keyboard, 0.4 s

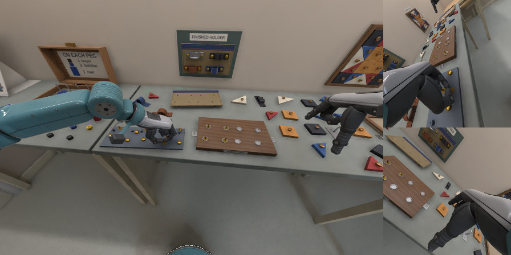R 342 247 229, 0 100 0, 9 0 100, 72, tips 15 -12 123, 16 105 124, 6 44 75. L -97 365 286, 0 100 0, -91 0 -41, 0, tips 17 -37 106, 19 -51 108, 7 -44 69. Base. Head 5 46. Camera 380, 0 72 70, 100 0 0

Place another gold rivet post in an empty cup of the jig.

R> x1 L> d3 r14 middle 0 0 -2
